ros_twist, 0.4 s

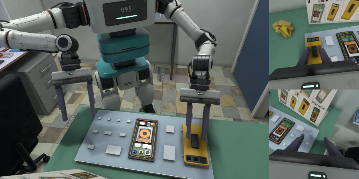R 454 -302 135, 56 -11 -82, -18 -98 0, 90. L 648 72 64, 54 -32 -78, -51 -86 0, 41. Base. Camera 931 -235 585, -74 24 -62, 34 94 -6

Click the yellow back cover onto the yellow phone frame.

right_twist: {linear: {x: 0.000, y: 0.000, z: 0.000}, angular: {x: 0.00, y: 0.00, z: 0.00}}
right_gripper: {position: 0.090}
left_twist: {linear: {x: -0.001, y: 0.003, z: -0.020}, angular: {x: 0.00, y: 0.00, z: 0.02}}
left_gripper: {position: 0.033}
cmd_vel: {linear: {x: 0.000, y: 0.000}, angular: {z: 0.000}}
